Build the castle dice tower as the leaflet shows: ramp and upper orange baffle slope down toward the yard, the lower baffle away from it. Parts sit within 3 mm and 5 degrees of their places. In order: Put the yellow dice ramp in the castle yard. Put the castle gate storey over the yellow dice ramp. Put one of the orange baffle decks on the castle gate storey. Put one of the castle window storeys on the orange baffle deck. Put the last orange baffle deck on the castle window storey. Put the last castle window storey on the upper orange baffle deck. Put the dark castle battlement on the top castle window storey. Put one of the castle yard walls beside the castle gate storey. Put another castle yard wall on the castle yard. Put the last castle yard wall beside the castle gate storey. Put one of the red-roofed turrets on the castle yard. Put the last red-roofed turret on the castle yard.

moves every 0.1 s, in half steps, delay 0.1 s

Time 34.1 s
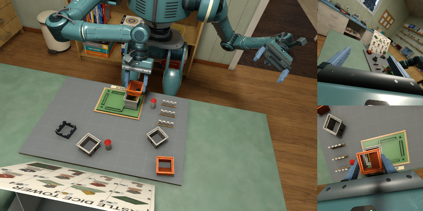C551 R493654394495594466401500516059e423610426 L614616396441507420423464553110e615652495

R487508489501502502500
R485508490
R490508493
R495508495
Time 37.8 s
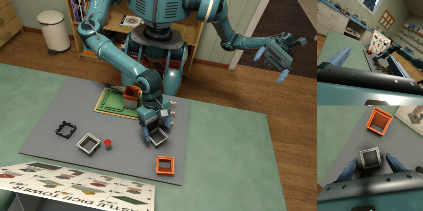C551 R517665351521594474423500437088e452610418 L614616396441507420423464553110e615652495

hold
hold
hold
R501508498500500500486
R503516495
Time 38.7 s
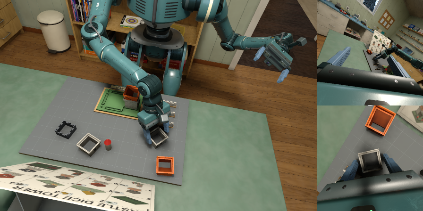C551 R518670350521594474422500437074e454612419 L614616396441507420423464553110e615652495

R500516500499500498500
R500508500
R500504500
hold
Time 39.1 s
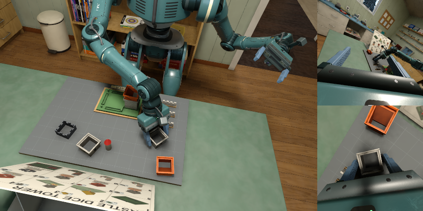C551 R518673350522594474423500437074e455614419 L614616396441507420423464553110e615652495

R500500500500500500480
R500500500
hold
hold
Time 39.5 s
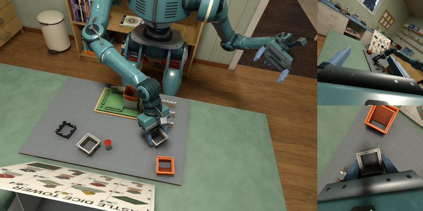C551 R518673350522594474423500437060e455614419 L614616396441507420423464553110e615652495

hold
hold
R500500500500500500493
R500500500500500500504
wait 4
R500492500
R500478500
R498456501500504500500
R497438503500510500500
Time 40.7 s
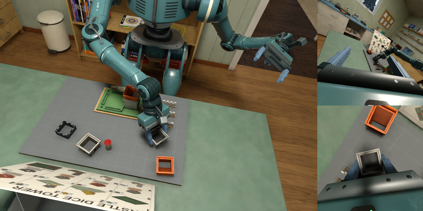C551 R518671350522594474422500437059e454613419 L614616396441507420423464553110e615652495

R494424508500520500500
R490416517501530502500
R482414532501534502500
R476416546502536499500
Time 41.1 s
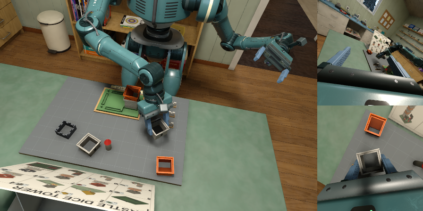C551 R517656352518594471415500448059e450606417 L614616396441507420423464553110e615652495

R467428561502536499500
R461442575500536500500
R455462585501536502500
R453478592502536501500
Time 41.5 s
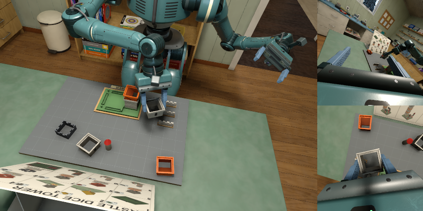C551 R510641364510594467404500472059e440598418 L614616396441507420423464553110e615652495

R453496592502536499500
R455508592502534499500
R459522582502532501500
R465532568502528501500
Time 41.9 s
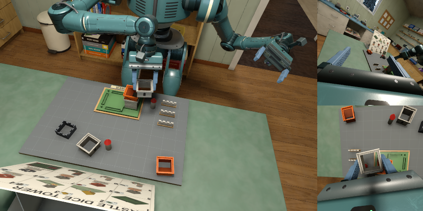C551 R501638383501594465400500497059e429598421 L614616396441507420423464553110e615652495

R474536549502522499500
R484532532502516499500
R492522517502510501500
R498512507
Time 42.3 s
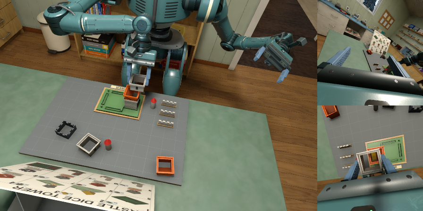C551 R495644394495594466401500514059e424602423 L614616396441507420423464553110e615652495

hold
hold
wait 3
R493502496498502499500
R485506490
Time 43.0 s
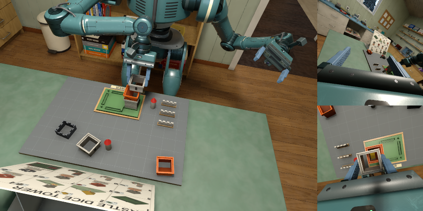C551 R495646394494594467401499516059e424603423 L614616396441507420423464553110e615652495

R480508487
R480508487498502501500
R485508492
R490510494
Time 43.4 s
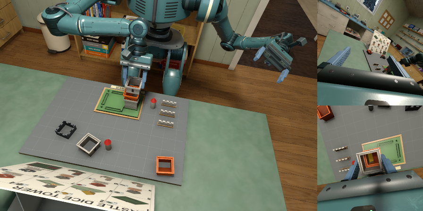C551 R491647392494594465401500517059e421604425 L614616396441507420423464553110e615652495

R495510497
R499510498
R500512500
R500512500
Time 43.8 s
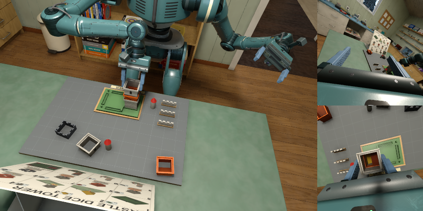C551 R490649391494594465401500517059e420605426 L614616396441507420423464553110e615652495

R500508500
hold
hold
R501500502499500498515 L491504496500500500478
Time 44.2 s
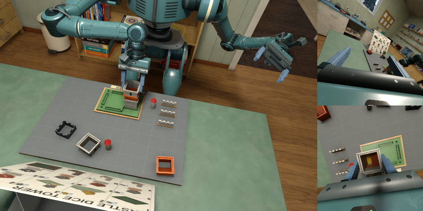C551 R490651391494594465401500517059e420606426 L614616396441507420423464553110e615652495

R501498502 L478508489
R500490500500500500500 L455514481502502499500
R498480499 L437520474503506497500
R490464501 L418526467505512496500
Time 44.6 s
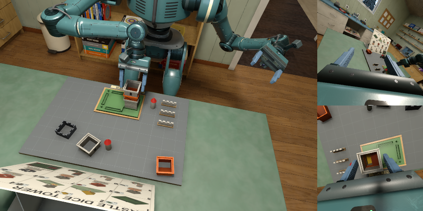C551 R490650391494594465401500517074e420605426 L608618393440508421424464554088e614653495

R473454501 L406530460509518495500
R441460504 L401532457512524492500
R410476506 L400532455513530488500
R394486507 L398532454517538485500
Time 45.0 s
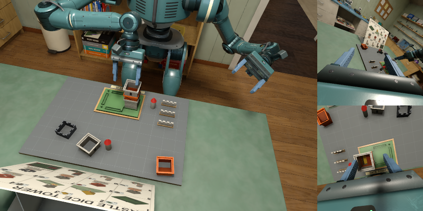C551 R482642392494594465401500517074e415602428 L588625385430516431431463562088e617652490

R394490507498500501500 L400532453517544481500
R394494507 L406532454519548478500
R396496508 L417532457518548474500e532442369
R396496508 L429528462515548473500e509448369
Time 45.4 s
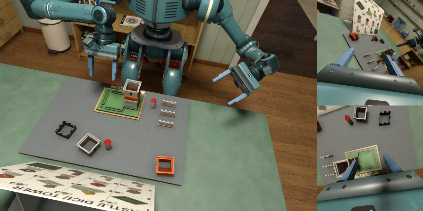C551 R459640394494593464401500517074e397600443 L568632375415534459448463577088e627643470

R400498507 L440526465513546471500e485460371
R400498507 L447526467511548472500e462470373
R398500508 L449524467508550471500e440476376
R396502508498498501500 L452522468504550470500
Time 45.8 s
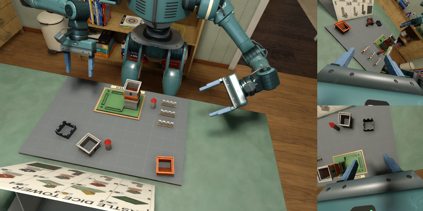C551 R438639395494593464401501517074e385599461 L555638368416553493470464588088e625635442

R394502507 L455524467502550468500
R402504507 L460524468499550467500
R414506505 L462522467497550468500e421442410
R433508504 L466520468493550469500e430426422
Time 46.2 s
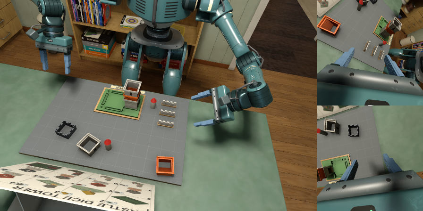C551 R417640397495593463401501516074e379597478 L546643362433571522496467594088e609628419

R449508504 L472520466489550470500e431418432
R469506502 L476520465487550470500e420428444
R486504502 L478522465484548473500
L477522463482550474500
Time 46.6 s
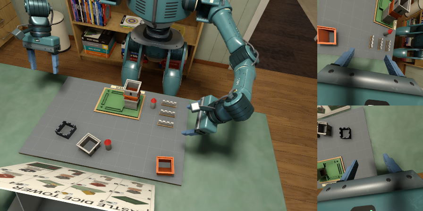C551 R408641398495593463401501516074e378597485 L540647354461584536524471593088e592613404

R500500500 L479522462480550474500
L479520462477550477500
L481522462476550480500
L480522460474552482500
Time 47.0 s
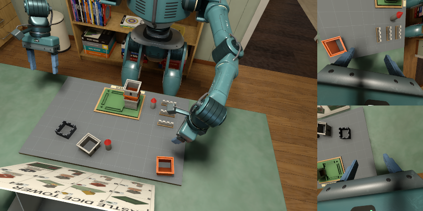C551 R407641398495593463401501516074e378597486 L536651347489594533552478582088e572604399

L480522460472550483500
L480520460471550485500
L480520460470550490500
L480520458469552494500
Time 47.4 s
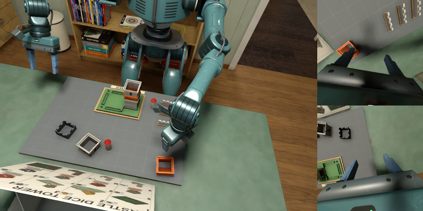C551 R407641398495593463401501516074e378597486 L532656338509599514577485562088e559600399

L482522459469552494500
L480522460468550497500
L479522462469548500500
L481520464472546504500
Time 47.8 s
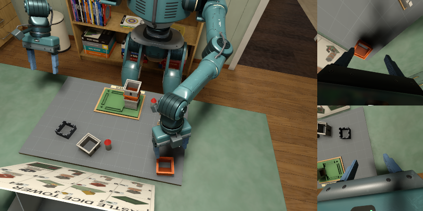C551 R407641398495593463401501516074e378597486 L528660330512598487594492532088e563603399

L483518469474544505500
L487514475479534506500
L489512482485526506500
L493506490490516503500
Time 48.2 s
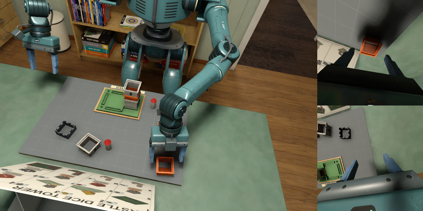C551 R407641398495593463401501516074e378597486 L525664324503595469600499504088e570607399

L496502495
L499500498498502501500
hold
hold
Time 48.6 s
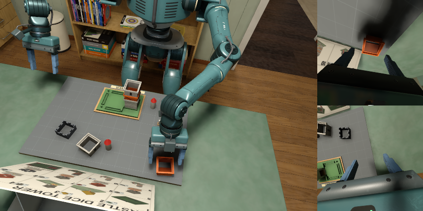C551 R407641398495593463401501516074e378597486 L524664323500594466600500499088e572608399

hold
L504510499500500500486
L505522496
L507530496
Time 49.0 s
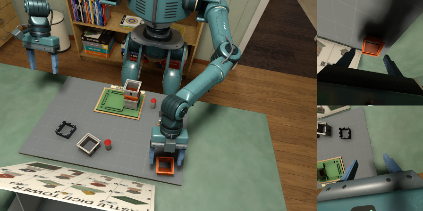C551 R407641398495593463401501516074e378597486 L524666323500594466600500499078e572608399

L503534497
L501530498
L501526498
L500518500
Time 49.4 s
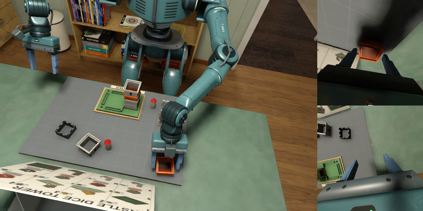C551 R407641398495593463401501516074e378597486 L525672322500594466600500499074e571611400

L500512500
L500504500
hold
L500500500501500502481
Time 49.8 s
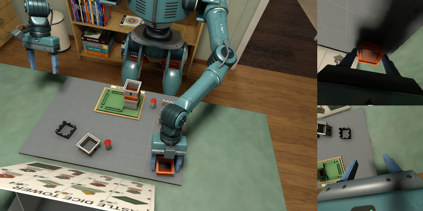C551 R407641398495593463401501516074e378597486 L525674322500594466600500499074e570612400

hold
hold
hold
hold
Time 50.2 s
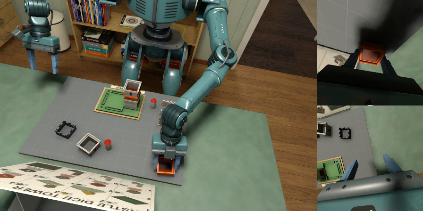C551 R407641398495593463401501516074e378597486 L525674322499594466600501499059e570612400

hold
L500500500500500500493
L500500500500500500504
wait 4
L500488500
L501474502500498500500
L497450505500492500500
L495434512500484500500
L492430523500472500500
